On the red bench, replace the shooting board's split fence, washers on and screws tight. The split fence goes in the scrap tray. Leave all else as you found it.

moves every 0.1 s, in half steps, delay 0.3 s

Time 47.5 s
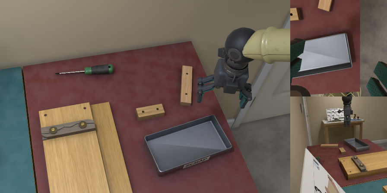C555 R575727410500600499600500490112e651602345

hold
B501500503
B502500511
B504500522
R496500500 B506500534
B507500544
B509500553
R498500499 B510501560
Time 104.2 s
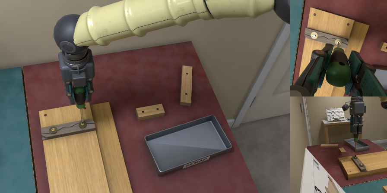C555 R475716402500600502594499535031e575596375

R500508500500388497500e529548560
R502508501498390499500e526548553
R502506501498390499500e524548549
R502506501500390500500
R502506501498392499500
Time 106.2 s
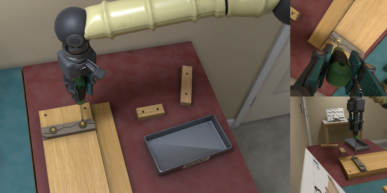C555 R475712402500600500418500442031e593629409

R500498500500600500500e493466478
R501496498500600500500
R500498500500600500500e491466474
R500498500500602500500
R500500500500600500500
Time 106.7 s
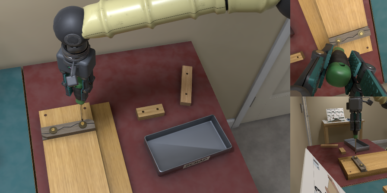C555 R475711402500600500405500532031e591620404

R500496500500600500500e488464469
R500498500500600500500
R500500500500598500500
R498498499500600500500e484464461
R501498498500600500500
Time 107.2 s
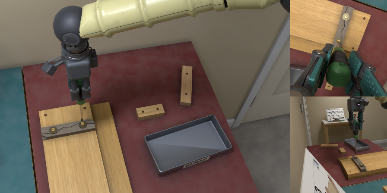C555 R475711402500600500482500598031e587610396

R500498500500600500500
R500498500500580500500e482474463
R500498500500538500500
R500500500500510500500
hold
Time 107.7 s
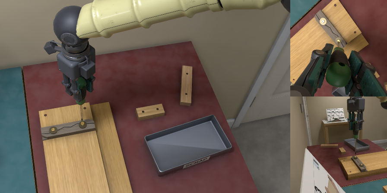C555 R475712403500600500564500577031e581600384

hold
hold
R501510498502504501500
R503522500502510501500
R501526498
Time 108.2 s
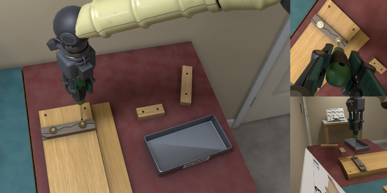C555 R475711403500600500576500565031e580599382

R500522497500494500500
R501512498500458500500
R500506500500420500500e522532545
R500506500498404499500
R499506502498400499500
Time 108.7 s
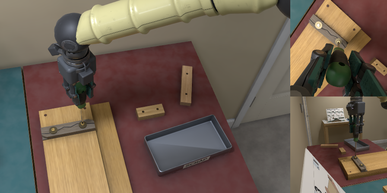C555 R475716402500600501575499567031e579600382

R500506500498400499500e524544549
R500506500500400500500
R500506500499400502500
R500506500497400500500e521544540
R500506500500400500500
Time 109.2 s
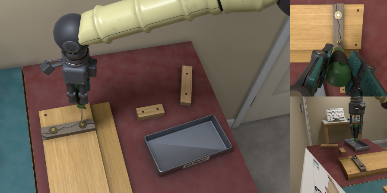C555 R475716402500600501493499600031e584609393

R500506500500400500500e514544535
R501506498500400500500
R501506498500398500500e512540528
R501506498500400500500
R500506500500400500500e510538524
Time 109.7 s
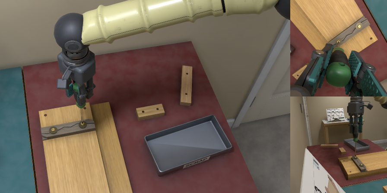C555 R475716402500600501421499561031e589619402

R500506500501400498500
R500506500500408500500e506534519
R500506500498442499500
R500506500500480500500
R501506498500496500500
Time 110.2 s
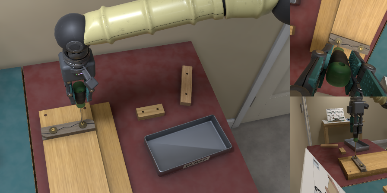C555 R475716402500600501408500462031e591627408

hold
R498504499
R496490499498502499500
R488478496500506500500
R464478489500518500500
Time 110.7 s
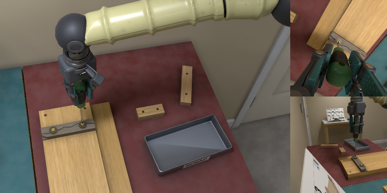C555 R475716402499600501415500447031e592630410

R440488481500532500500e441502475
R426498479500536500500
R427500482502536501500
R442498485502530501500
R458498487500530503500
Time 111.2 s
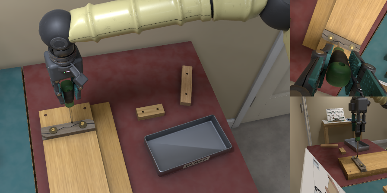C555 R467712400500600500409500459031e585629406

R476500493499556502500e478494482
R493498500499586502500e490482483
R500498497500600500500
R501498496500604500500e492468477
R500498500500606500500
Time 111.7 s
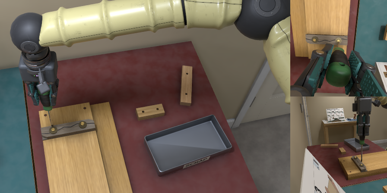C555 R453713396500600500400500506031e571629398

R502500501500608500500e491468474
R502498501499608502500
R501496498499608502500
R500496497500608500500e484468464
R498498499500608500500
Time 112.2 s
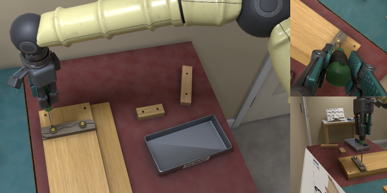C555 R453713396500600500453500588031e569621391

R500500500500608500500
R500498500500608500500e483468458
R501498498499606502500
R500498500499610502500
R500498500500608500500e476476451
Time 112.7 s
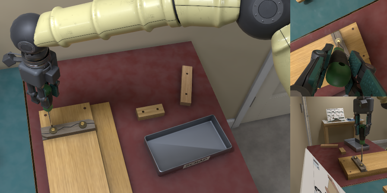C555 R453713396500600500552500585031e565611381

R500498497500608500500
R500498500499608502500
R500498500499608502500
R500498500500608500500e472486446
R501500498500610500500
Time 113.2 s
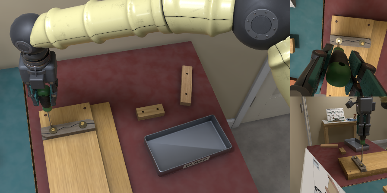C555 R453713396500600500600500508031e559604368

R500500500500608500500
R500498500500604500500
R500498497500570500500e483496466
R501498498500526500500
R502500501
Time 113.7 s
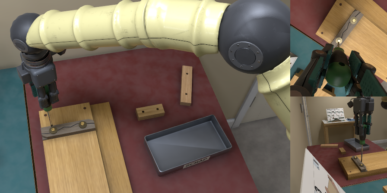C555 R453713396500600500556500417031e551600352

hold
R498500499500500500500
hold
hold
R503508500500502500500e503502510
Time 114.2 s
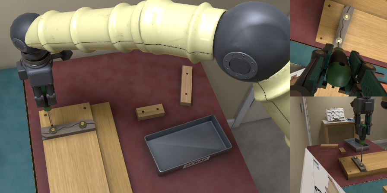C555 R453712396500600500528500404031e549599347

R503520500500506500500e507508525
R501526498e504510522
R500524500499498502500e499510512
R500514500500462500500e507508525
R500508500500418500500e521510547
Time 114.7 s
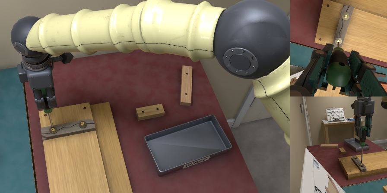C555 R453716396500600500525500403031e549600350

R500508503500396500500e529512560
R500508503499392502500e532518565
R500508503499398502500e529520560
R499508502500406500500e519518546
R497508500500408500500e517518539
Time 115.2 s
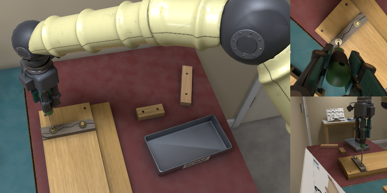C555 R453717396500600501569500428031e553603359

R497508500500400500500e519522546
R499508502499392502500e523528553
R499508502497390500500e528530554
R500508500499390502500e525534555
R500508500500390500500e520536551
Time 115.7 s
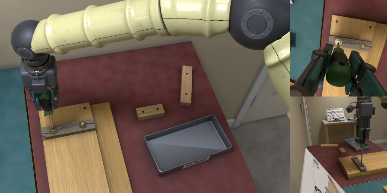C555 R453717396501600501597499524031e558607371

R500508500500390500500e521538550
R500508500498390499500
R502508501498388499500
R502508501498390499500e516538539
R500508500500392500500e514542539
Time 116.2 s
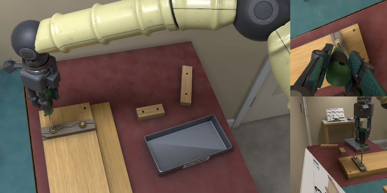C555 R453717396500600501528499596031e564615384

R502508501500390500500e514538535
R502508501500390500500e512538531
R502508501500392500500e511538530
R500508500500394500500e509536526
R500508500500396500500e508534523
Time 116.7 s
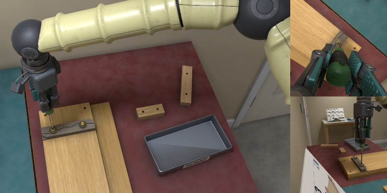C555 R453717396500600500431500572031e568624393

R500508500500396500500e507534522
R500508503500396500500e508532520
R500504503500404500500e507530517
R502486501500456500500
R500468500500514500500
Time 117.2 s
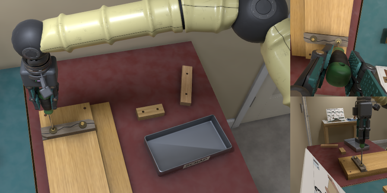C555 R453717396500600500402500481031e570633399

R501468498500560500500
R500486497500588500500e498472486
R500500500500596500500e495476487
R499502502500598500500
R500498500499600502500e492472480
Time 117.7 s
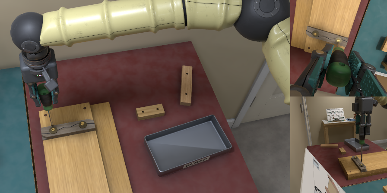C555 R453712396500600500404500473031e571632399

R500496497500600500500
R501498498500600500500e492470477
R500498500500600500500
R500498500499600502500
R501498498499600502500e490472473
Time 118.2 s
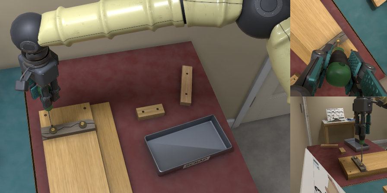C555 R453712396500600500429500570031e570624394

R501498498500602500500
R500500500498600499500
R500498500498600499500e486472468
R500498500500600500500
R500498500500600500500
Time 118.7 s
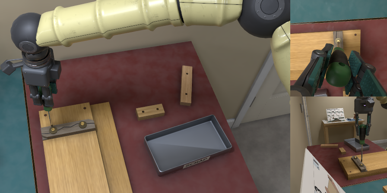C555 R453712397500600500518500598031e567616386

R501498498500592500500e485476462
R500498500500558500500
hold
R502500501500502500500
hold
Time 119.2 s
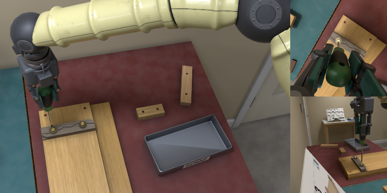C555 R453712396500600500588500547031e562608376

hold
hold
R500510500500502500500
R501522498500506500500
R500526497
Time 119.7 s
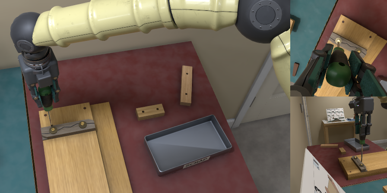C555 R453712397500600500590500545031e562607375

R500522497502494501500
R501512498502456501500
R500508500500416500500e517528542
R498508503498396499500e520540551
R498508503498394499500e521540550
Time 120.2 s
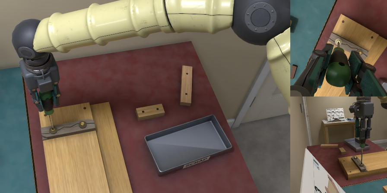C555 R453717396500600501588500548031e561609375

R500508500500394500500e519538546
R500508500499394502500
R500508500497394500500
R500508500498394499500e513540537
R500508500500394500500e513540537
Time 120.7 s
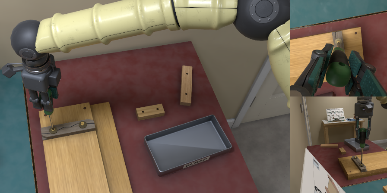C555 R453717396500600501510499600031e565617386

R500508500499394502500e513538534
R500508500497392500500e511538530
R500508500498392499500e512538528
R500508500500394500500e510538527
R500508500499394502500e510536524
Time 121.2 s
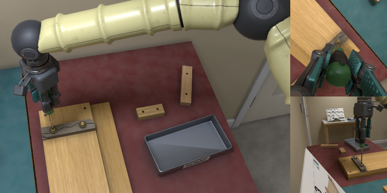C555 R453717396500600501421500561031e568625394

R500508500497394500500e509534521
R500508500498394499500e508534520
R500508500498394499500e508534520
R502508501498394499500e506536519
R502508501497396500500e507532517
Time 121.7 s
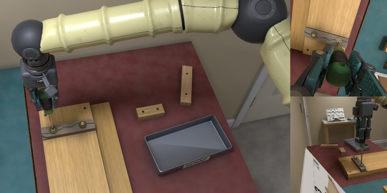C555 R453717396500600501406501465031e570634400

R502504501497406500500e507526515
R500488500500454500500
R500468500500510500500
R501468498500556500500
R502486497500588500500e494448474
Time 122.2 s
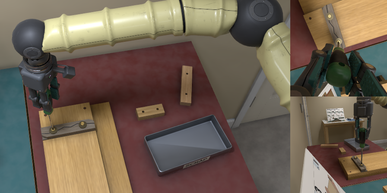C555 R453717396500600500470500405031e572641404

R498498499499600502500
R498498499499602502500
R502498501500604500500
R502496501500604500500e493470478
R500498497499604502500
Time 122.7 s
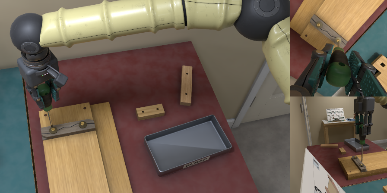C555 R453712396500600500416500445031e571631399

R500500497499606502500
R500498500500606500500e490468473
R501498498498608499500
R500498500500608500500
R500498500500608500500e487468466
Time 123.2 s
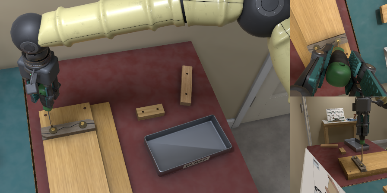C555 R453712396500600500410499543031e570622392

R501498498499608502500
R501500498499608502500
R500498500500608500500e481470457
R498496499500606500500
R500498500500608500500
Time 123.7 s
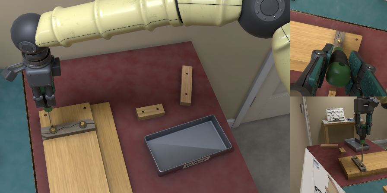C555 R453712396499600500492500600031e566613384

R500498500500610500500e478472452
R501498498500602500500
R500498500499594502500e486484465
R500500500499590502500
R500500500500596500500e480486459
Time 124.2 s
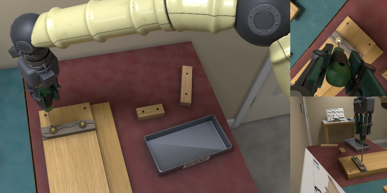C555 R453712396500600500582500557031e560605371

R501498498500594500500
R500498497500558500500
R500498500
R502500501500502500500
R502500501
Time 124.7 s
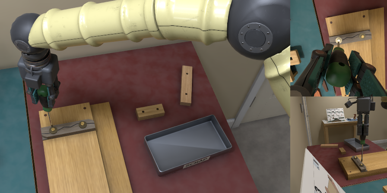C555 R453712396500600500597500475031e555601360

R500500500500502500500
R500512500500516500500
R502524501498526499500
R500526500500518500500
R500520500500496500500
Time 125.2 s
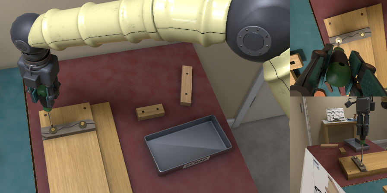C555 R453713396500600500595500470031e554600358

R501510498500450500500
R500508500500408500500e526516553
R500508503498392499500e530524565
R500508503498390499500e530528565
R500508500500390500500
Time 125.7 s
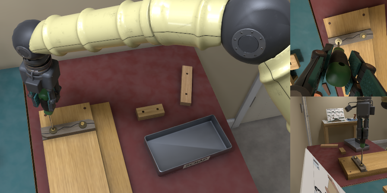C555 R453717396500600501597500475031e553602359

R501508498500390500500
R500508500498390499500
R500508500498388499500e523540558
R500508500498390499500e524542556
R502508501498390499500
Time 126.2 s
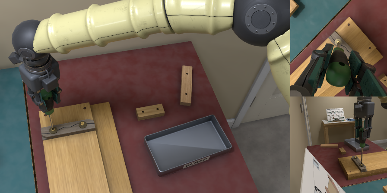C555 R453717396500600501563499578031e560608374

R500508503498390499500
R500508500498390499500e516542543
R500508500498390499500e514544542
R500508500498390499500e513542537
R502508501498390499500e513542537
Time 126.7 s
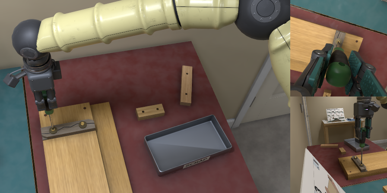C555 R453717396500600501474499596031e566617386

R500508500498392499500e513542534
R502508501498390499500
R502508501498394499500
R503508500498394499500e510536524
R501506498498402499500e508536523
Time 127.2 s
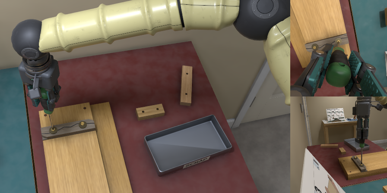C555 R453717396500600501401500516031e569626395

R500488500498450499500
R502468501498508499500
R501468498498556499500
R500486497500588500500e496472482
R498498499500600500500e496474482
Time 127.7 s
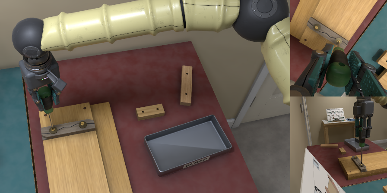C555 R453716396500600501415500447031e571633400

R500500500500602500500
R500496500500604500500e493468475
R501496498500608500500
R501498498500608500500
R500500500500608500500e491468471
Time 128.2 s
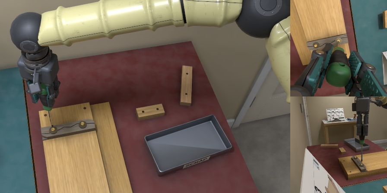C555 R453712396500600500405500532031e570624395

R500500500499608502500
R500498500499608502500
R501498498500608500500e483468461
R500498497500608500500
R500498500498606499500
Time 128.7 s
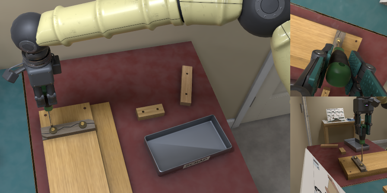C555 R453712397500600500481500598031e567616387

R500496500500608500500e479472453
R501498498500610500500
R501500498500608500500
R500498500500608500500
R498498499500608500500e474480447
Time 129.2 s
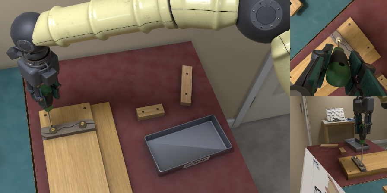C555 R453712396500600500568500573031e562607375

R500498497500608500500
R501500498500608500500
R500498500500608500500e472488446
R500498500500608500500
R502500501500574500500
